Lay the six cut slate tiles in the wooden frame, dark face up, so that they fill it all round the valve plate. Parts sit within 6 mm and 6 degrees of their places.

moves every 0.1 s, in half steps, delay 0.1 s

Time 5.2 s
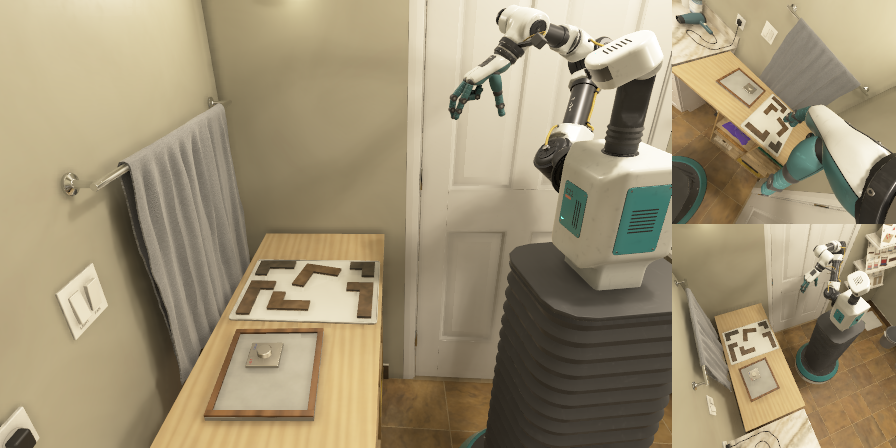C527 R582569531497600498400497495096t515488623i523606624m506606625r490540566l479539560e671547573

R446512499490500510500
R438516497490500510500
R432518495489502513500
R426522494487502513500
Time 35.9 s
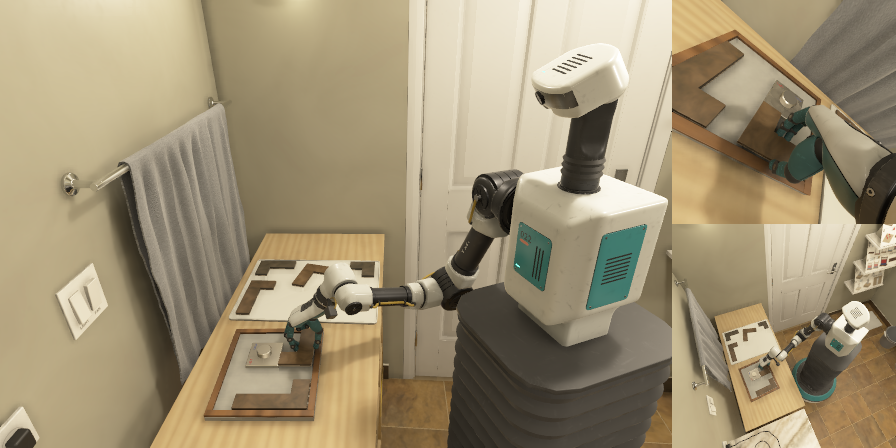C527 R464708483499600497400499506037t516519625i525571626m507571625r490543556l478542551e565678499

Rt500501500i500499500m500499500
R502500498500498500500t500498500i500502500m500502500
Rt500497500i500504500m500504500
Rt500492499i500510499m500510499r500499502l500499501
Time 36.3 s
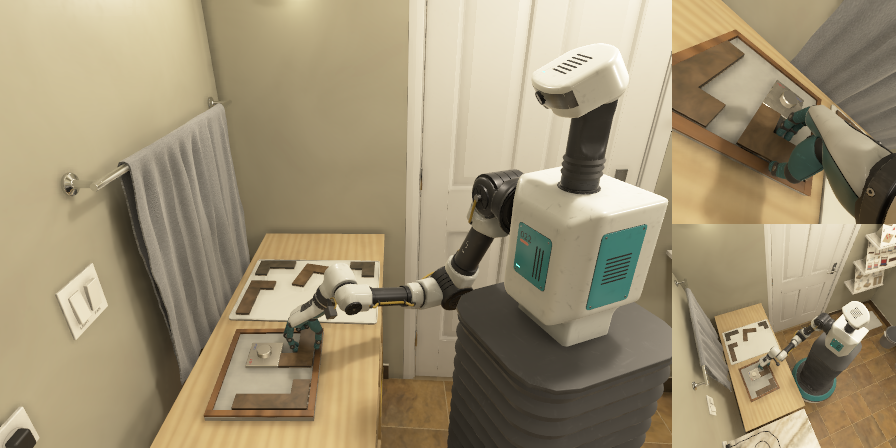C527 R464708483499600497400499505041t515517625i525573626m507573626r490543556l478542551e565678499

Ri499509499r500498504l501497503
Rm499505500r500499503l501498505
Rt500497500i499501500r500499506
R500496500i499501500m499502500l500500502
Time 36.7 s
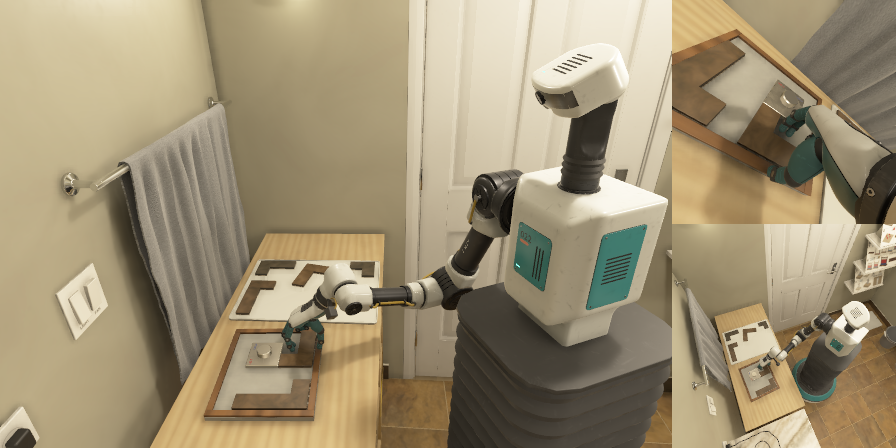C527 R464708483499600497400500505057t515509624i524582625m507582625r490541560l479539555e565678499

R500484500t500500501r500499505l500500502
R500470500500502502500t500502500m500501500r500500502
R503454512502508502500t500502500r500500502l500500502
R503446530504516504500l500500502
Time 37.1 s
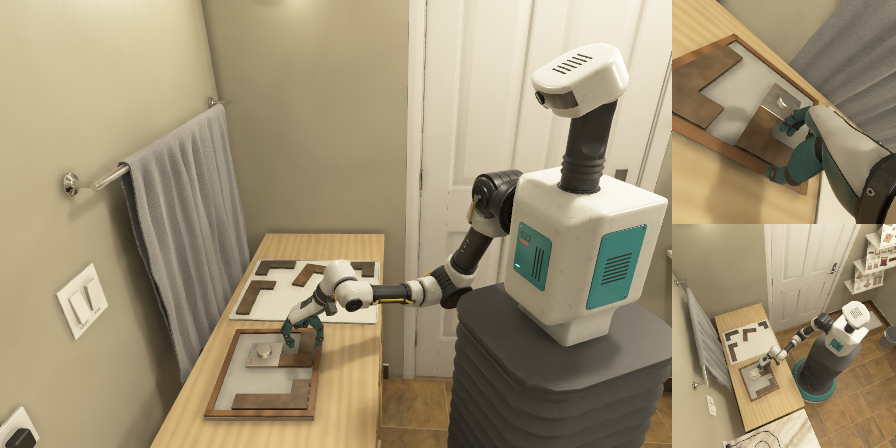C527 R464704484499600497400499507058t515510624i523583625m506583625r490540565l479539557e565678500

R505450558506530508500
R508462582510544510500
R509476602511556514500
R511490612511560518500
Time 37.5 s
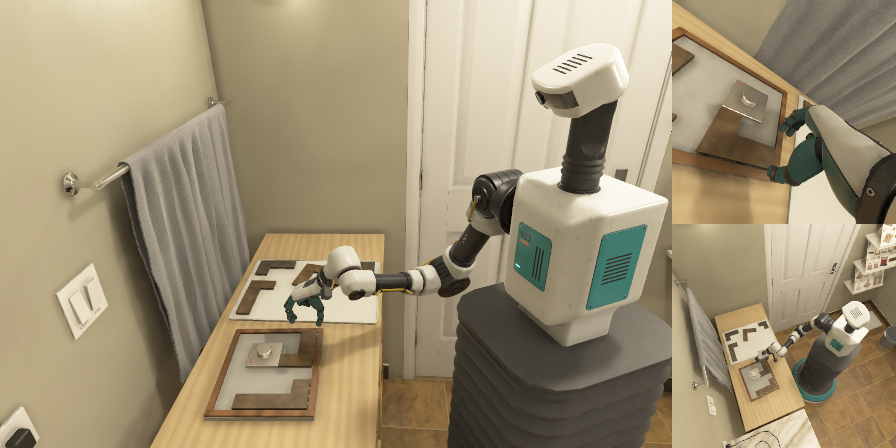C527 R465695498493600503405492531058t515510624i523583625m506583625r490540566l478539559e565675508

R509498616511562522500
R509498614509562522500
R509498614507562524500
R509500616505562526500
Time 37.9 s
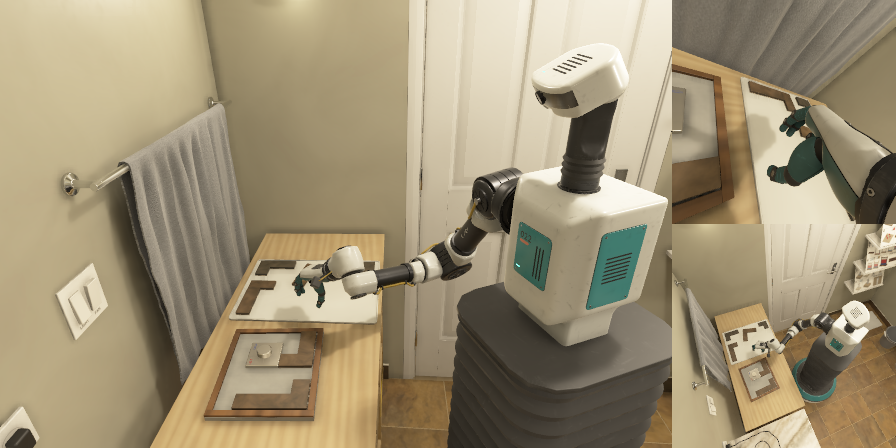C527 R466695519483598513426479564058t515510624i523583625m506583625r490540566l478539559e569669520

R509500616503560526500
R509498616501560528500
R509498614499558530500
R509502614500558532500
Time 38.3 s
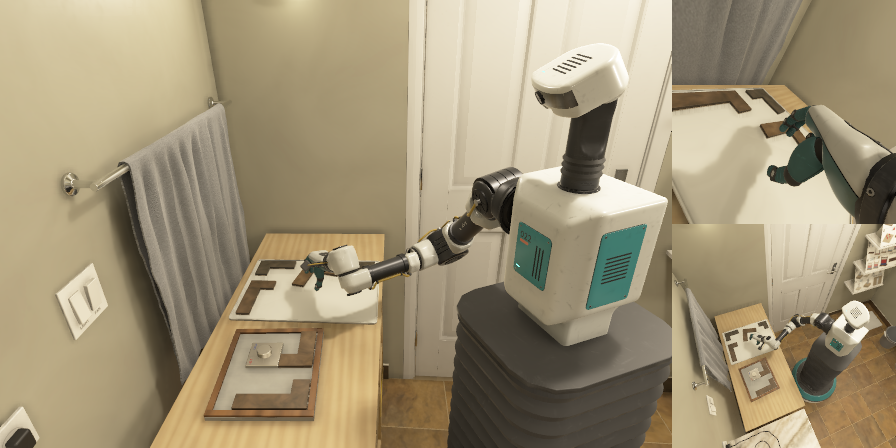C527 R468695548472592526471466590058t515510624i523583625m506583625r490540566l478539559e569662529

R509506614498556532500
R509512612496554534500
R509522606494550534500
R509528596494546532500
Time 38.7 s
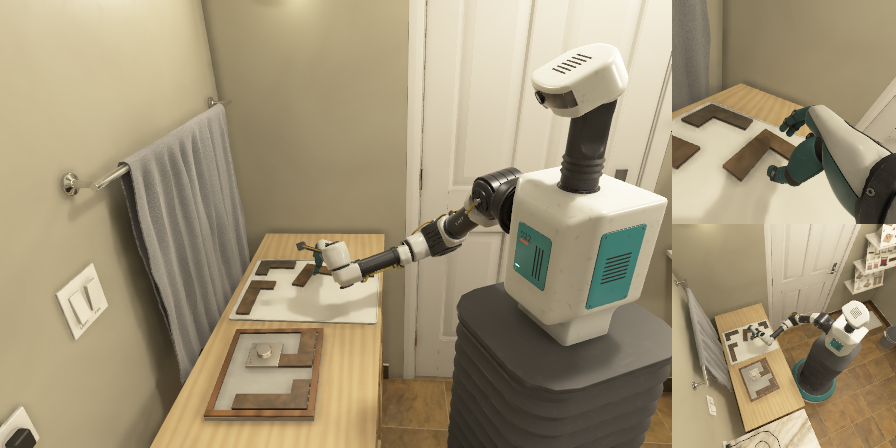C527 R469697572462585536516468593058t515510624i523583625m506583625r490540566l478539559e565658533

R507526568495534524500
R504520540497520514500
R503510516498510508500
hold
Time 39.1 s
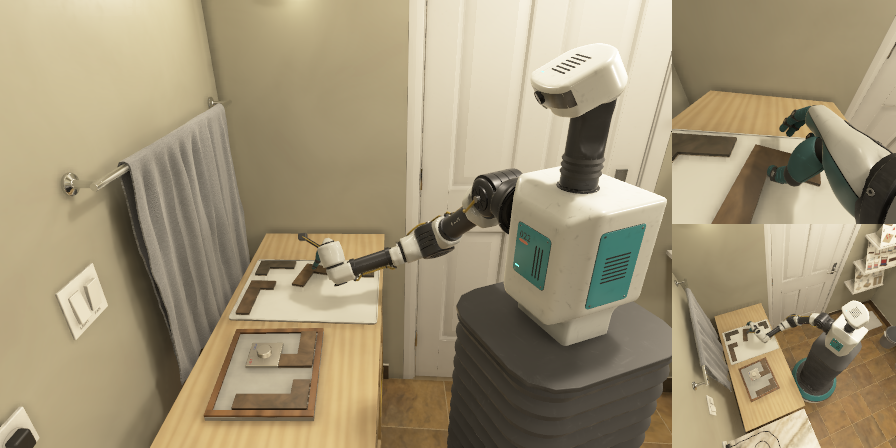C527 R470703586458581542540475588058t515510624i523583625m506583625r490540566l478539559e559658531

hold
R498498500491500488500
R496500500479498477500
R494500502471498469500
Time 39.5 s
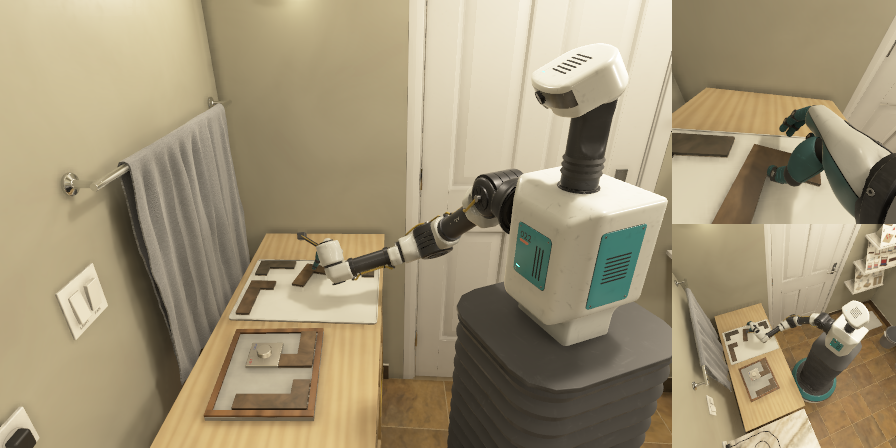C527 R470703586462584538540477589058t515510624i523583625m506583625r490540566l478539559e558658530

R496504502466500466500
R494504502464500464500
R494506502464500464500
R496508500468498467500
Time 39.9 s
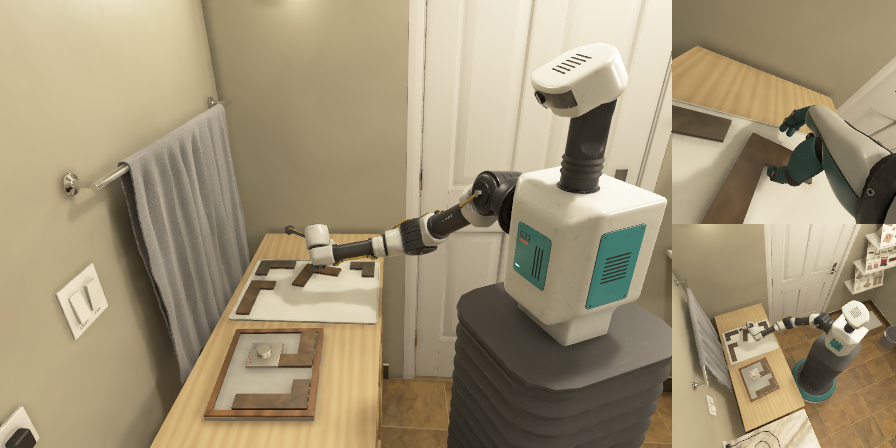C527 R470706587484598515535491593058t515510624i523583625m506583625r490540566l478539559e548654529

R498512498475498473500
R500514496485500485500
R502514496496500494500
R506514496
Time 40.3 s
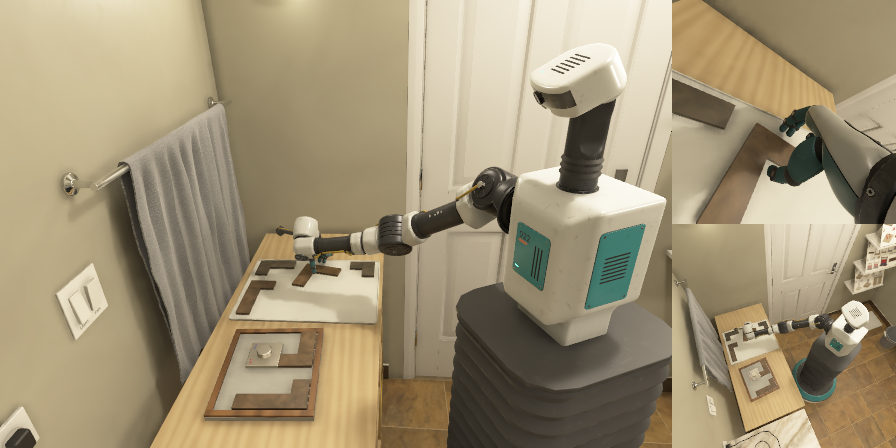C527 R469709586500600499534501594058t515510624i523583625m506583625r490540566l478539559e530647520

R506510498
hold
hold
hold
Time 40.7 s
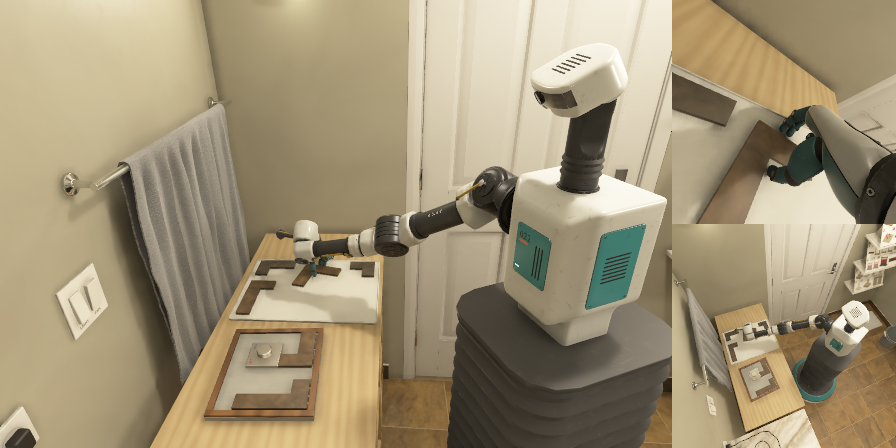C527 R469712586501600500534500594058t515510624i523583625m506583625r490540566l478539559e528646518

Rm500501500
hold
R508496496
hold
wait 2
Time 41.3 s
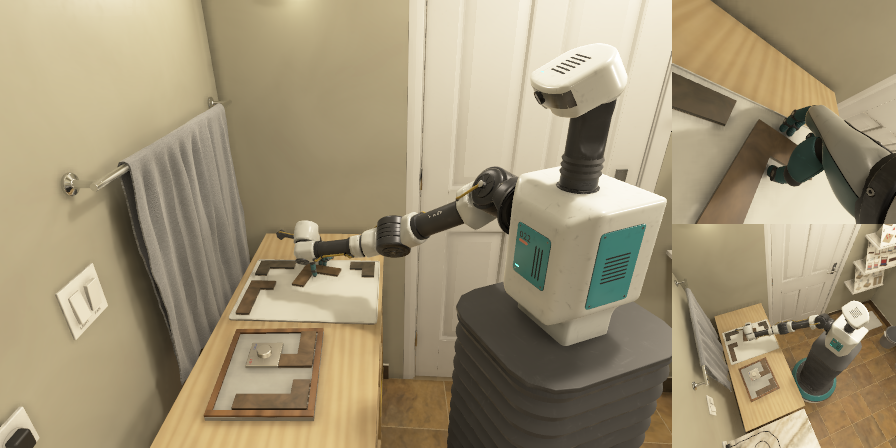C527 R470712586500600500534500594058t515510624i523583625m507583625r490540566l478539559e529647518

Rt500511500i500489500m500490500
R506498498t500512500i500488500m500488500
Rt500512500i500488500m500488500
Rt500511500i500501500m500492500
Rt500501500i500499500m500499500
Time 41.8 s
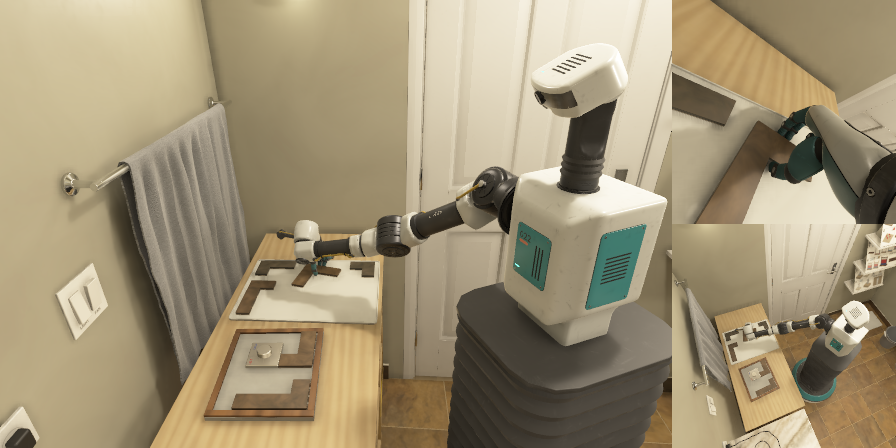C527 R470712586500600500534500594042t515516625i524573625m507573625r490540566l478539559e529647518

Rt501514498i499493499m499494498r500500499l501500499
Rt502528492i499485497m499487495r500500497l501500497
Rt503539487i498482495m499482493
R506496498r500500497l501500497
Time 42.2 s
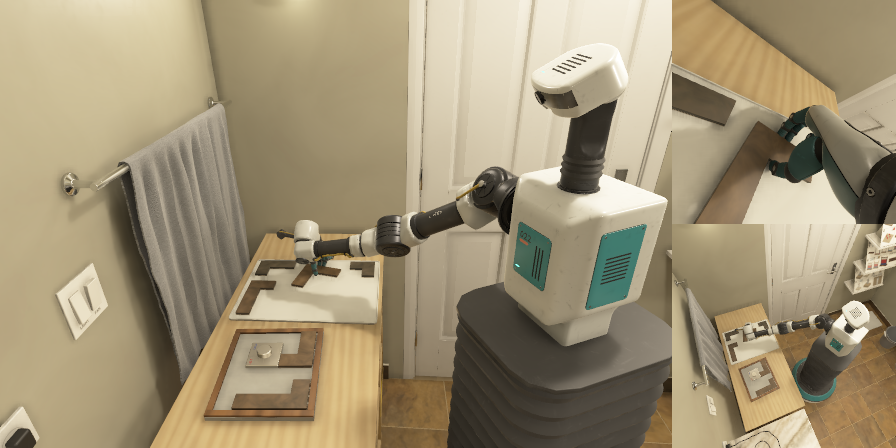C527 R470712586500600500534500594038t515518625i524571625m506571625r490540564l479539557e529647518

R504484496t503539486i498480494m499480492r500500497l501500498
R504468496l500500498
R497446486500494502500r500500497l500500498
R490434468500486502500
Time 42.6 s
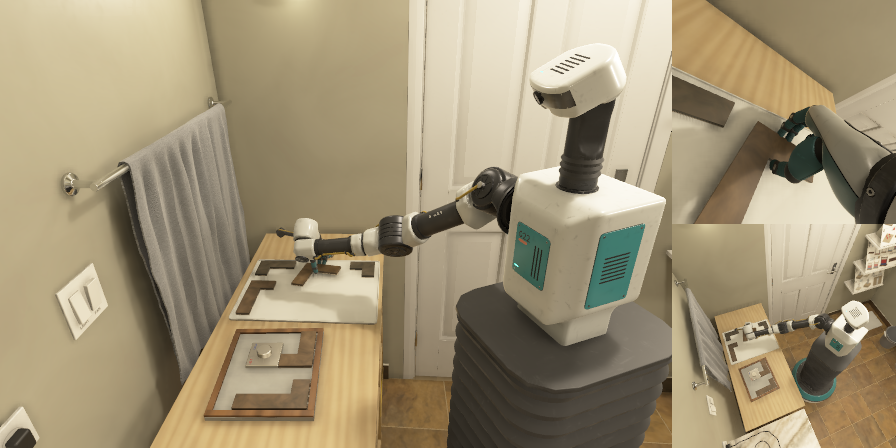C527 R470709586500600500534500594037t515519625i523571625m505571625r491540561l479539554e531648520

R479438439500472500500m500480493r499500497l500501498
R466452414500460500500
R457474394498452500500
R451490386498448500500r500501498l500501499
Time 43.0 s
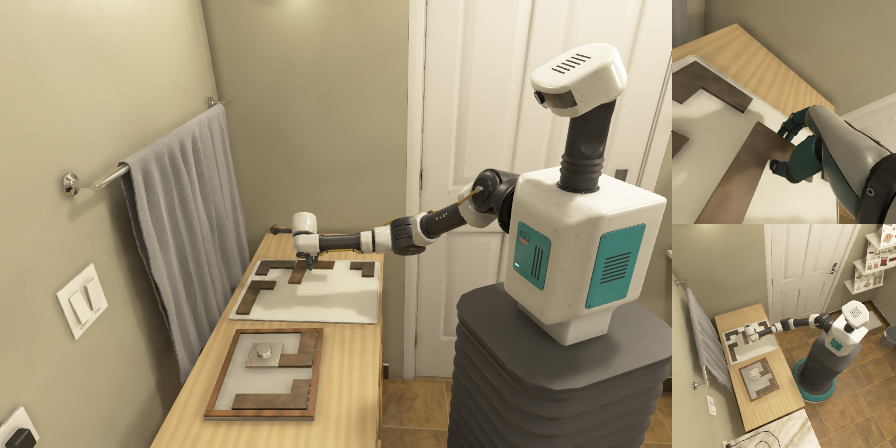C527 R464698572500600501511499599037t515519624i524571625m506571625r490540558l479540552e540651525

R448496384498446500500
R451496386498446500500
R451494386498446502500r500502499l500501499
R451494386498448502500
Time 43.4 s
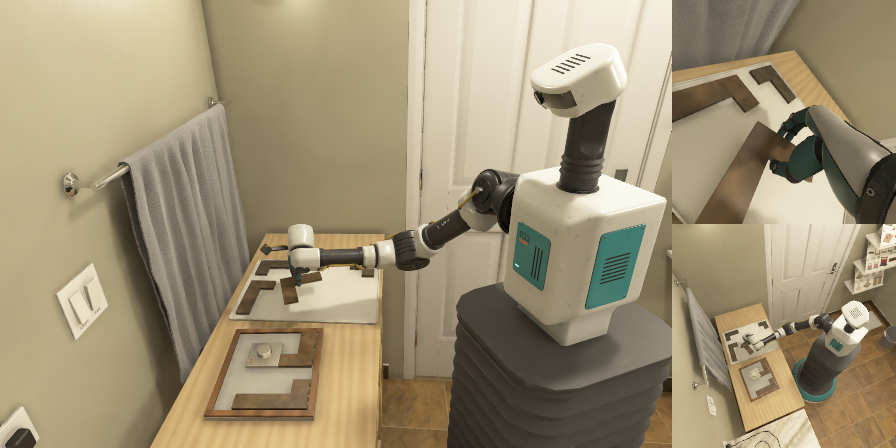C527 R453698548501600500473500596037t515519624i524571625m506571625r490541557l478541551e541658518

R450494384498446502500
R450496384498446502500
R451496386498448502500
R453496386498448502500
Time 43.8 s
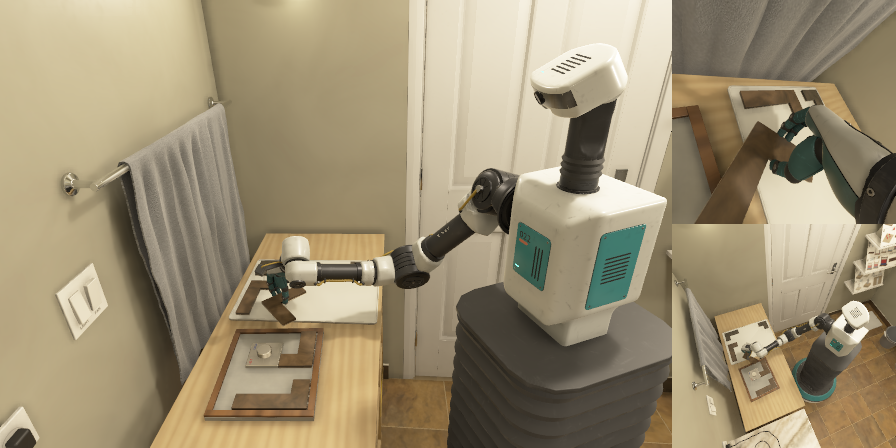C527 R443698527500600499442501581037t515519624i524571625m506571625r490543556l478542550e538664505

R453494386498446502500
R453494388498446502500
R451494386498446502500
R453496386498448502500
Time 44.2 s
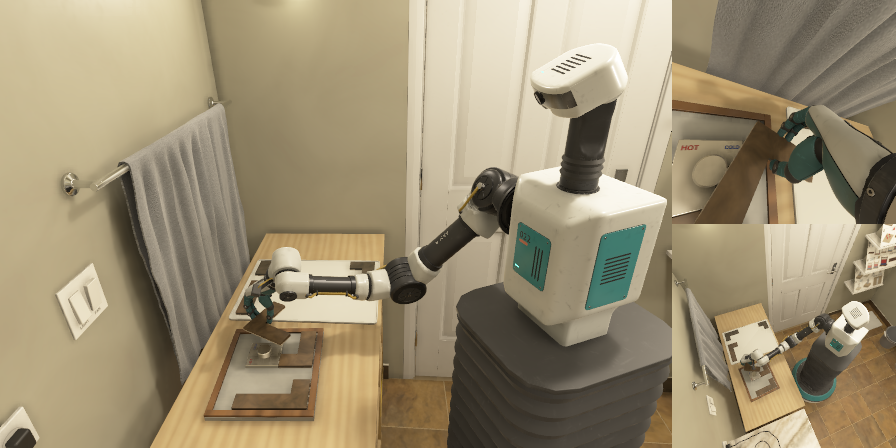C527 R431698500500600499413500549037t515519624i524571625m506571625r490543556l478542550e533665491

R453502388498448502500
R457510396500452502500
R466518418500462502500
R477522441498472502500
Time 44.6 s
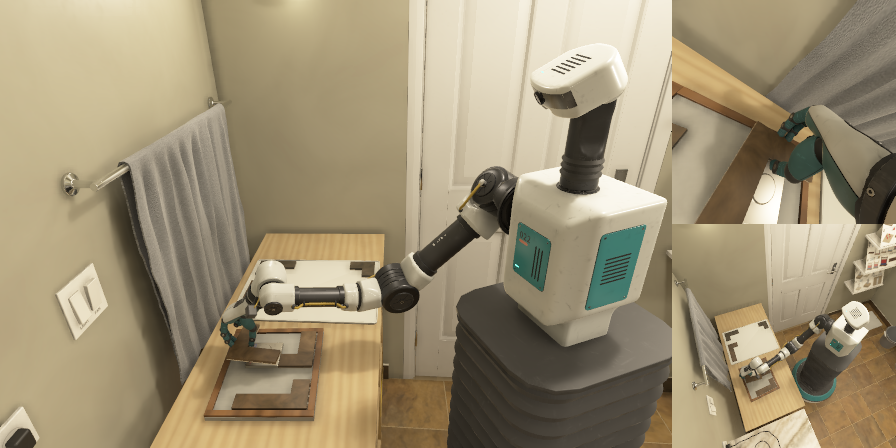C527 R421700478500600499401500515037t515519624i524571625m506571625r490543556l478542550e526661478

R490522468
R500514490498496500500
R502506500
hold
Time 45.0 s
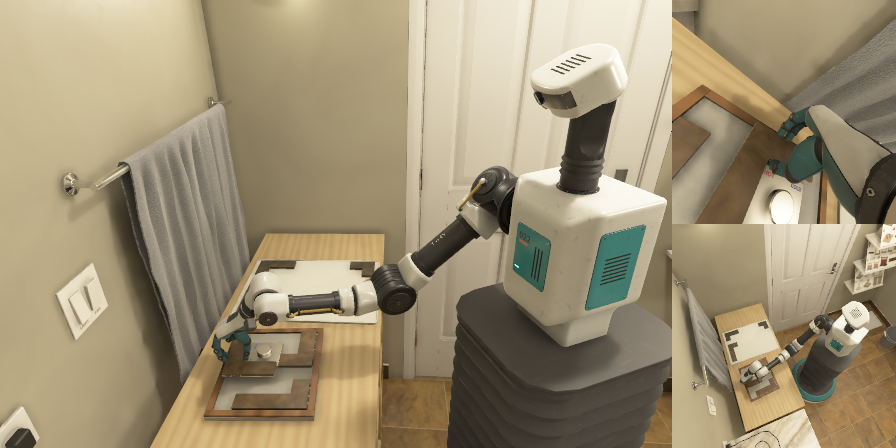C527 R418705472500600498400500505037t515519624i524571625m506571625r490543556l478542550e523659474

hold
hold
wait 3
R502494502
hold
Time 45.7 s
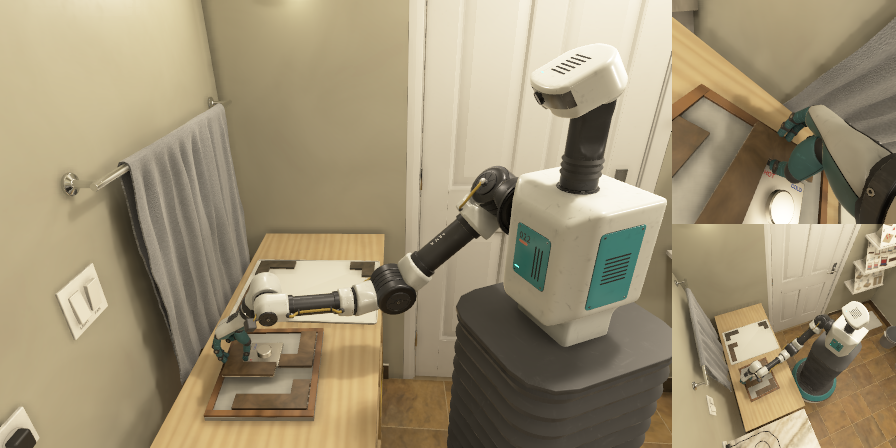C527 R418705472499600497400500506037t515519624i524571625m506571625r490543556l478542550e523659474

hold
hold
R504498496500498500500
R506502496
R506504496500498498500
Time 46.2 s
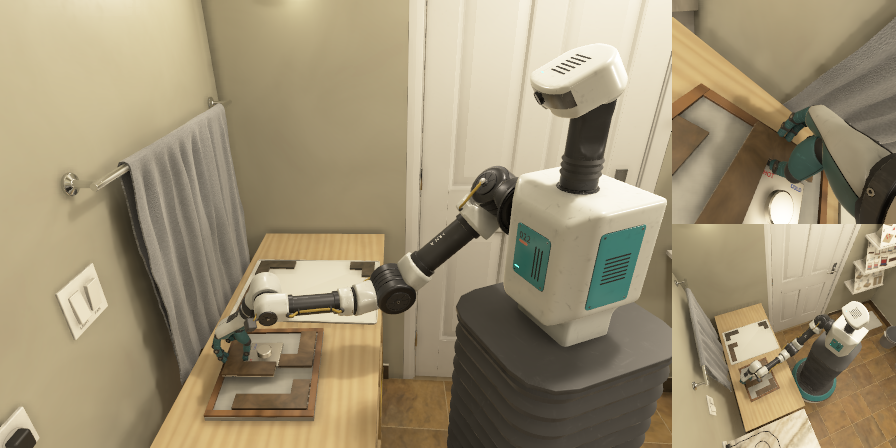C527 R418705473499600497400500505037t515519624i524571625m506571625r490543556l478542550e523659474

R504502498
R502498498
hold
hold
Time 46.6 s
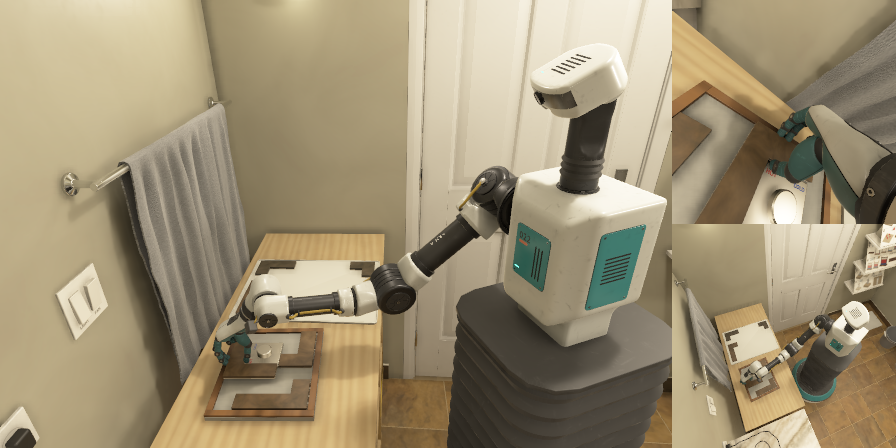C527 R419707472500600497400500504037t515519624i524571625m506571625r490543556l478542550e523658474

R504498500t502530492i498484496m500485495
R504500500t501510498i499495499m500495498
Rt500499500i500501500m500501500
Rt500497500i500503500m500503500
Rt500495500i500505500m500505500
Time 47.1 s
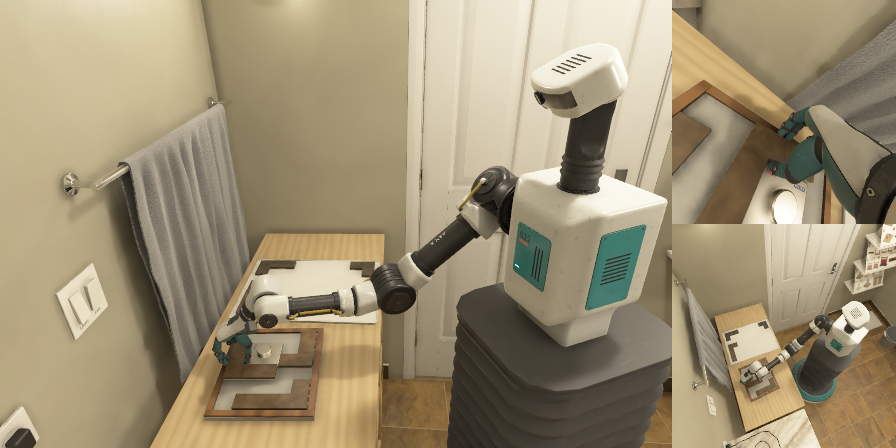C527 R419707472500600497400500504040t515517625i523573625m506573625r490543556l478542550e523658474

Rt500490500i500509500m500510500r500500503l500498504
Rm500508500r500499504l500499503
Rr500498507l501498506
Ri500501500m500501500r500499504l501499503
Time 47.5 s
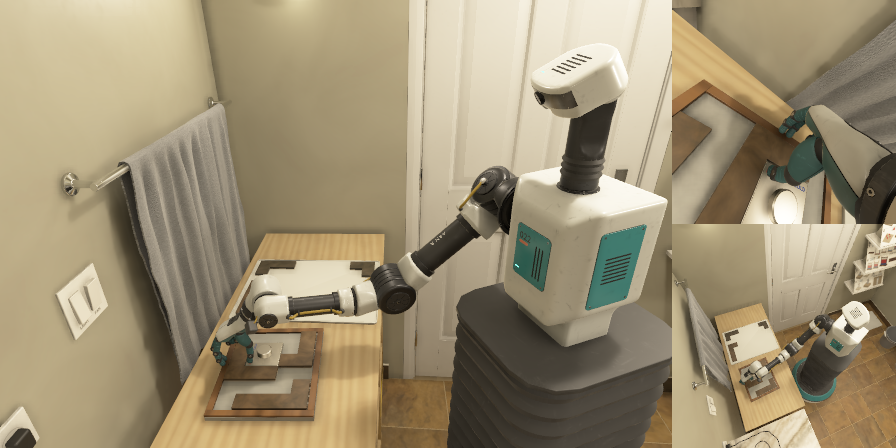C527 R419707472501600497400501504057t515509625i523581625m506582625r490542559l478540554e523658474

R504486500t500499499m500499500r500501503
R504472500500500502500t500501499r500500502l500500502
R508454500500506506500t500503500
R514446501500514510500t500503501r500500502
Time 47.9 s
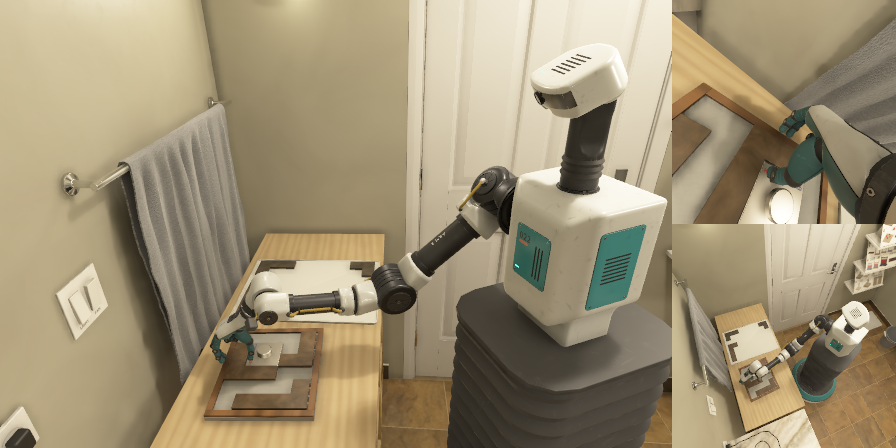C527 R419704472500600497400500505057t515509624i523581625m506581625r490541564l478539557e523659474

R524452503501526516500t500503501r500500502l500500502
R534464506499538520500t500502500r500499501
R542480508495548526500r500499501
R545492510493552530500l501500500
